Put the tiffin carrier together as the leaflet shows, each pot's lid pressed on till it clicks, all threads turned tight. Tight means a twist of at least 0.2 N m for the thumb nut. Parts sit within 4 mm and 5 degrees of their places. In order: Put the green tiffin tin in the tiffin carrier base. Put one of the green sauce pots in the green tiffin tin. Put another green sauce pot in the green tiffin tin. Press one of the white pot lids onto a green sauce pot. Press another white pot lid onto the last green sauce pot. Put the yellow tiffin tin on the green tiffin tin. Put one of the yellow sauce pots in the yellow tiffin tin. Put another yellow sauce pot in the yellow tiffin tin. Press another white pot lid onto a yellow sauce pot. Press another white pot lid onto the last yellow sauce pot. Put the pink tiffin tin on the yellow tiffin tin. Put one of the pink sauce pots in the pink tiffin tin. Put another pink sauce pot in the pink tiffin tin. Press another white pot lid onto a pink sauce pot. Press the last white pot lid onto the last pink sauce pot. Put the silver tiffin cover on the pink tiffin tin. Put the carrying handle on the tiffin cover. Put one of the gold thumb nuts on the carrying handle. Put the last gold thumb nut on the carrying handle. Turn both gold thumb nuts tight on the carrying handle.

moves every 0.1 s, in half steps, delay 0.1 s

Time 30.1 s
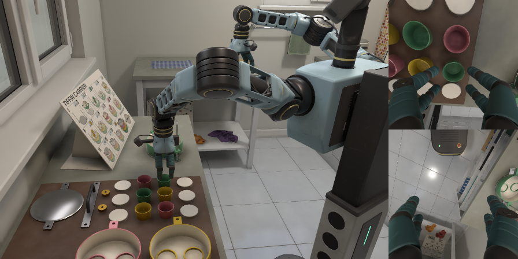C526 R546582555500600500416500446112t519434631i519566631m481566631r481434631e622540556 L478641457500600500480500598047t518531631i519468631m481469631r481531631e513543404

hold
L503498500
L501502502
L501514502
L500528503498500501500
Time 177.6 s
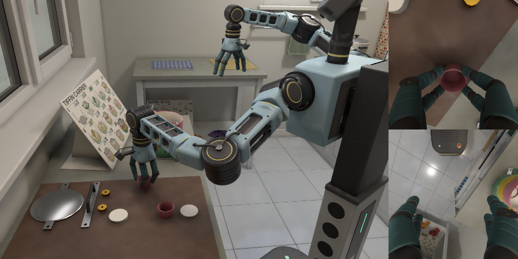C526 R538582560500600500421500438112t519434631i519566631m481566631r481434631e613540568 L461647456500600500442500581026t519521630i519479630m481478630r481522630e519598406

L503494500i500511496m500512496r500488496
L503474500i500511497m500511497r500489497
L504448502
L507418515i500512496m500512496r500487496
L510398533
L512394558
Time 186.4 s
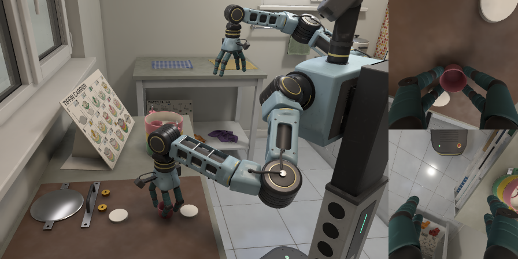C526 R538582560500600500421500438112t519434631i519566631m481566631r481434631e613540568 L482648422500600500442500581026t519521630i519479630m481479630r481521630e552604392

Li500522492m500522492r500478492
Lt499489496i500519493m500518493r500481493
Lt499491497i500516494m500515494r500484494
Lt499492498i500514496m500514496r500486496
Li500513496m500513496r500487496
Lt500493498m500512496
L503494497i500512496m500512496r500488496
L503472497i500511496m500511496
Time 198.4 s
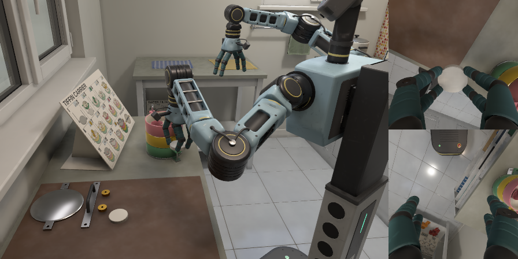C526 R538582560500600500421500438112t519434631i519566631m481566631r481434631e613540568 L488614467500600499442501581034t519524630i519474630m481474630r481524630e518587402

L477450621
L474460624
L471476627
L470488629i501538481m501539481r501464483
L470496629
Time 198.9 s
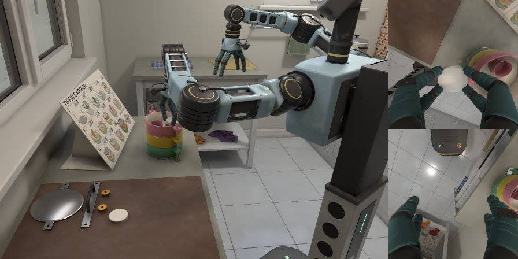C526 R538582560500600500421500438112t519434631i519566631m481566631r481434631e613540568 L482607493500600499442501581034t519524630i519474630m481474630r481524630e502563421

L470500629
L472510625
L474522616e491448620
L480536588e499464595
L487540556i501538481m501538481r501464483e503476566
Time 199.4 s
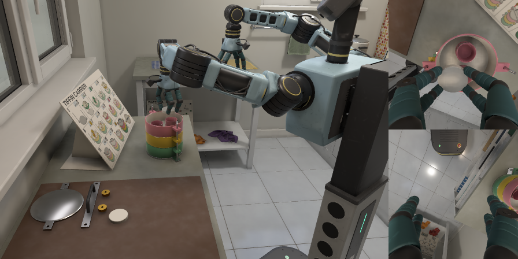C526 R538582560500600500421500438112t519434631i519566631m481566631r481434631e613540568 L476610519501600499442502581034t519524630i519474630m481474630r481524630e499548446

L493530526i501538481m501538481r501464483
L499516508t499478492i501538481m501538481r501464483
Li501538480m501539480r501464482
Li501538480m501539480r501464482
Li501538480m501539480r501464482
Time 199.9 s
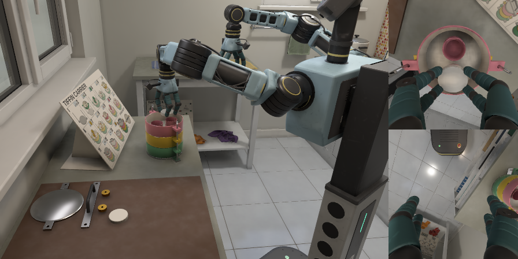C526 R538582559500600500421500438112t519434631i519566631m481566631r481434631e613540568 L475614522500600500442500581034t519524630i519475630m481474630r481525630e499547450

L499498498500500503500i501538481m501538481r501464483
L484498487493500511500i501538481m501538480r501464482
L469502476487500519500i501538481m501538480r501464482
L460514468482500525500i501538481m501538480r501464482
L460526471481500527500i501538481m501538481r502464482
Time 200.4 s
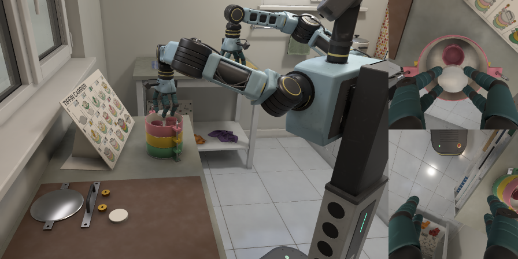C526 R538582560500600500421500438112t519434631i519566631m481566631r481434631e613540568 L469615518489599493442500581034t519524630i519475630m481474630r481525630e499546451

L472534479486500520500i502538481m502538481r502464482
L487532488i502538481m502538481r502464482
L495522494i502538481m502538481r502464482
L496510493500500500500i502538481m502538481r502464482
L495504494506500492500i502538481m502538481r502464482
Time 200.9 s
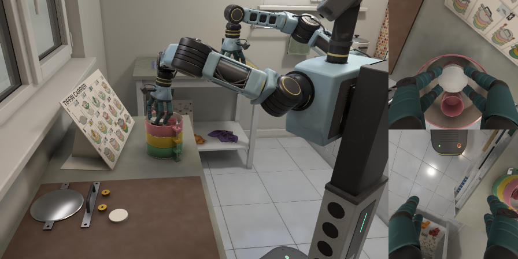C526 R538582560500600500421500438112t519434631i519566631m481566631r481434631e613540568 L466621516483598488442500581034t519524630i519475630m481474630r481525630e499546452

L496502493514500483500i502538481m502538481r502464482
L496504495519500476500i502538481m502538481r502464482
L499504496519500473500i502538481m502538481r502464482e496514483
L502504499514500480500i502538481m502538481r502464482
L503502500i502538481m502538481r502464482
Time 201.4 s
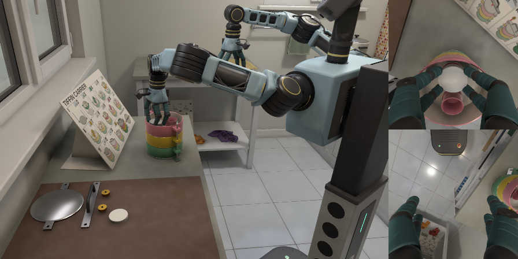C526 R538582560500600500421500438112t519434631i519566631m481566631r481434631e613540568 L465622515499600500442500581034t519524630i519475630m481474630r481525630e498549448

Li502538481m502538481r502464482
Li502538481m502538481r502464482
L504498499i502538481m502538481r502464482
Li502538481m502538481r502464482
Li502538480m502538480r502464482
Li502538480m502538480r502464482
L503502500i502538481m502538481r502464482
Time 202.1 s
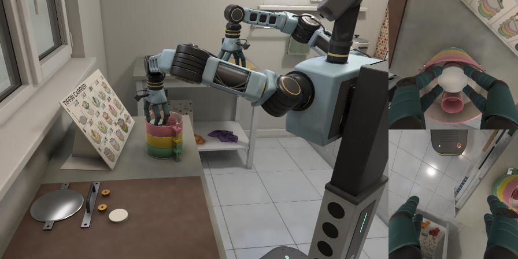C526 R538582560500600500421500438112t519434631i519566631m481566631r481434631e613540568 L465622516500600500442500581034t519524630i519475630m481474630r481525630e498549448

L503506500i502538481m502538481r502464482
L503508500i502538481m502538481r502464482
L504512499i502538481m502538481r502464482
L503514500i502538481m502538481r502464482
L502516499i502538481m502538481r502464482
L502516499i502538481m502538481r502464482
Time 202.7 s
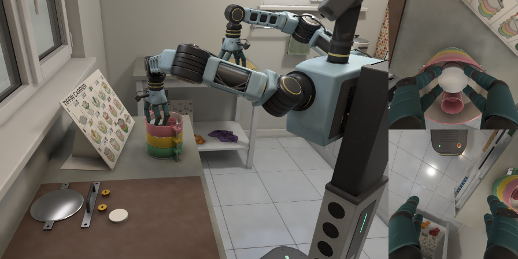C526 R538582559500600500421500438112t519434631i519566631m481566631r481434631e613540568 L465623516500600501442499581034t519524630i519475630m481475630r481525630e498550448

Li502538481m502538481r502464482
Li502538481m502538481r503464482
Lt499476491i500537482
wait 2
L504510499
L504506499t499482493i500529488m500530488r500472488
L504502499t500494498i500510497m500511497r500490497
L503494500t500501500i500499500m500499500r500501500
L503474500t500503500i500497500m500497500r500503500
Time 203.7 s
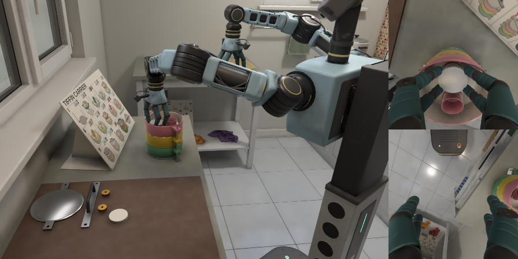C526 R538582560500600500421500438112t519434631i519566631m481566631r481434631e613540568 L465623516500600500442500581036t519526630i519474630m481474630r481526630e498549448

L503448497t500505500i500495500m500495500r500505500
L503418485t499507501i500493501m500493501r500507501
L500406466r500506501
L493426430500498500500i500497501m500497501
L486460399498496501500i500499500m500499500r500501500
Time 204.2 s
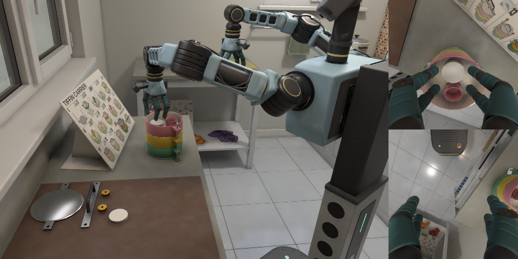C526 R538582560500600500421500438112t519434631i519566631m481566631r481434631e613540568 L465610513500600501442499581051t519533631i519466631m481466631r481533631e500546442

L481496378497492500500e508548401
L478520372497492500500
L480534371499490498500
L482538374499490498500
L484540375497490500500
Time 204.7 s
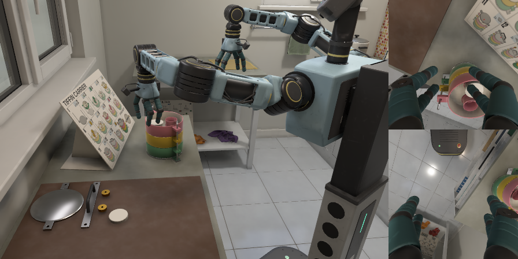C526 R538582560500600500421500438112t519434631i519566631m481566631r481434631e613540568 L459611484500600501437499577052t518534631i519466631m481466631r481534631e503561420

L484542375497492500500
L482544374497492500500e538622449
L482544374497490500500
L483542371496490501500
L483542371496490501500e544560468
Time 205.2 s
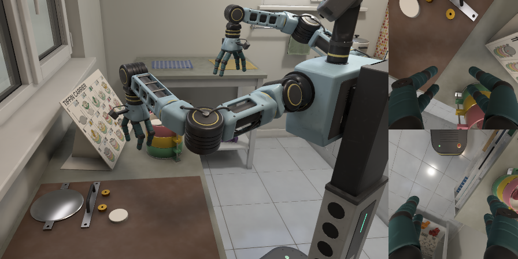C526 R538582560500600500421500438112t519434631i519566631m481566631r481434631e613540568 L454620458500600502432499573052t518534631i519466631m481466631r481534631e511586409

L483542371497490500500e542540470
L483542371497490500500e538516468
L481542372497490500500e534510472
L481548375496492501500
L483558386
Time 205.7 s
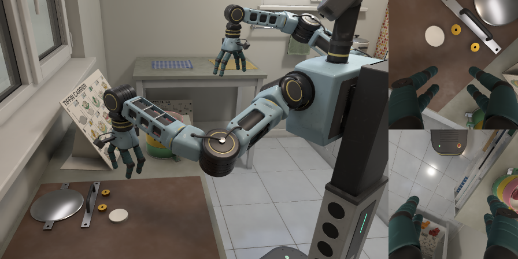C526 R538582560500600500421500438112t519434631i519566631m481566631r481434631e613540568 L450628434500600501427499569052t518534631i519466631m481466631r481534631e519592403

L486568402
L492570431498498501500
L496562459
L502540480
hold
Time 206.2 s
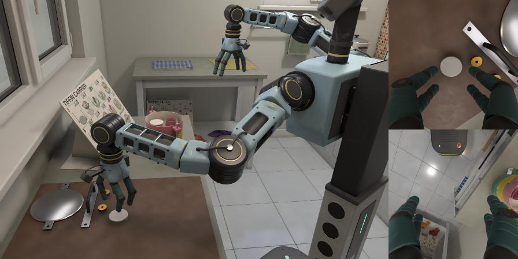C526 R538582560500600500421500438112t519434631i519566631m481566631r481434631e613540568 L447643418500600501426500567052t518534631i519466631m481466631r481534631e522595402

L503504497
L502500499498500501500
hold
L503502500
L506518500
L506538500
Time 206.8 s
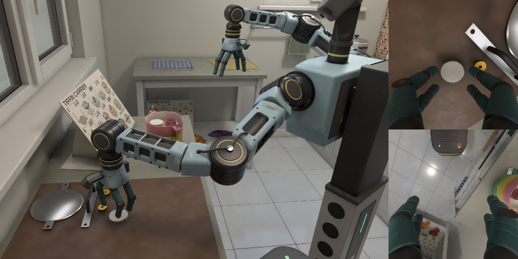C526 R538582560500600500421500438112t519434631i519566631m481566631r481434631e613540568 L447644417500600500426500567052t518534631i519466631m481466631r481534631e522595401

L506546500
L503542500
L503526500
hold
hold
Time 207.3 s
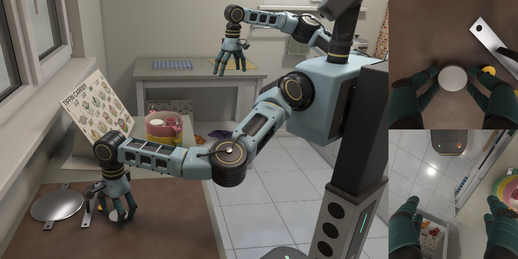C526 R538582560500600500421500438112t519434631i519566631m481566631r481434631e613540568 L448652417500600500426500567052t518534631i519466631m481466631r481533631e523597402

Lt500494500i500506500m500506500r500494500
Lt500488500i500512500m500512500r500488500
Lt500498500i500504500m500504500r500496500
Lt500489498i500518496m500518496r500482496
Lt500480493i500531488m500532488r500470488
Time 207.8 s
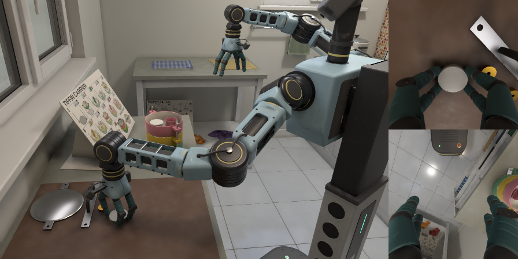C526 R538582560500600500421500438112t519434631i519566631m481566631r481434631e613540568 L448652417500600500426500567038t519527631i519473631m481472631r481527631e523597402

Lt500473489i500540480m500540480r500460480
Li500538481m500538481
Lt499476490r500462481
Lt499477491
Lm500537482
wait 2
L503474500
L503448500
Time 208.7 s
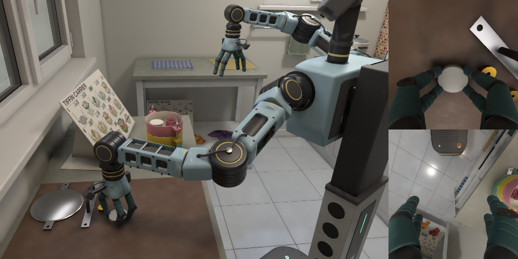C526 R538582560500600500421500438112t519434631i519566631m481566631r481434631e613540568 L448652417500600500426500567033t519524630i519474631m481474631r481525630e523597402

L504412502
L508394509
L517390536
L527402566
L536420595500504500500t499478491i500537482r500463482e484478503
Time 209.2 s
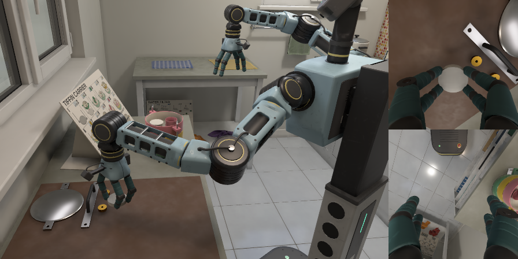C526 R538582560500600500421500438112t519434631i519566631m481566631r481434631e613540568 L449633421499600500426499567033t519524630i519474631m481474631r481525630e522593401

L542438611e484474503
L545452619500506497500e478470508
L546458620500508497500
L546458620500508497500
L548458622502508499500
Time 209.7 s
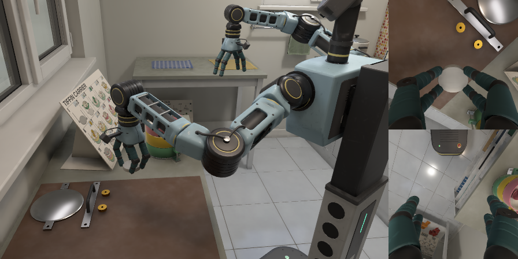C526 R538582560500600500421500438112t519434631i519566631m481566631r481434631e613540568 L458620447499600499429500570033t519524630i519474631m481474631r481525630e517588403

L548458622502508499500
L548460622503508500500
L548460622502508499500
L548460622502506499500
L548462622503506497500
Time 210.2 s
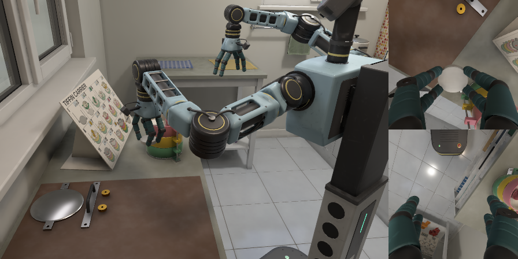C526 R538582560500600500421500438112t519434631i519566631m481566631r481434631e613540568 L467612473499600498433501574033t519524630i519474631m481474631r481525630e508576411

L548466622504506499500
L547474625504508499500
L549482626502508499500
L549492626502508499500e475420594
L549496626502506499500e480434603
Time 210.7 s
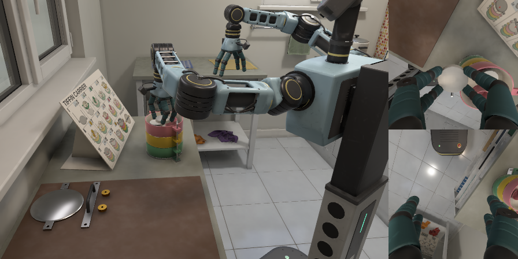C526 R538582560500600500421500438112t519434631i519566631m481566631r481434631e613540568 L477607499499600499437501578033t519524630i519474631m481474631r481525630e501556427

L549500629503506500500i501537481m501537481r501463481
L547500628503506500500
L548510622504506499500
L544520612i501538481m501537481r501463481
L534534584i501538481m501538481r501462481
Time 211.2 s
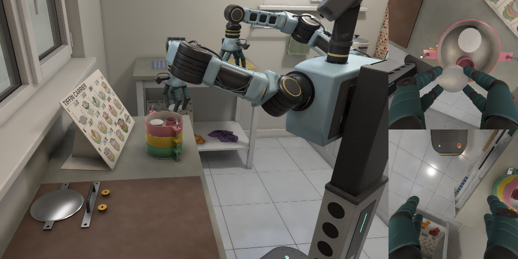C526 R538582560500600500421500438112t519434631i519566631m481566631r481434631e613540568 L486608523500600499441501580033t519524630i519475630m481475630r481525630e499546451

L522542554503502500500
L511534525t499477491i501538481m501538481r501462480
L505518509i501538481m501538481r501462480
Li501538481m501538481r501462480
Li501538481m501537481r501462481
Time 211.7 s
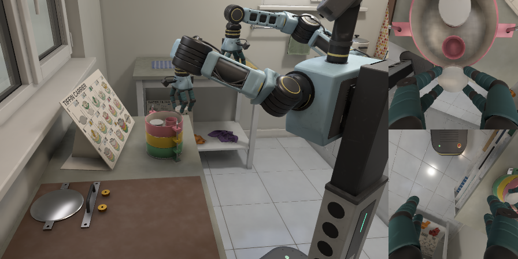C526 R538582560500600500421500438112t519434631i519566631m481566631r481434631e613540568 L489614532500600500442500581033t519524630i519475631m481475630r481525630e500546458

Li501538481m501537481r501462481
L502498499502500499500i501538481m501537482r501462481
L487500488508500491500i501538481m501537482r501462481e497504484
L471500475513500481500t499478492i502538481m502537481r501462481e496506467
L456502464519500476500i502538481m502537481r502462481e494512455
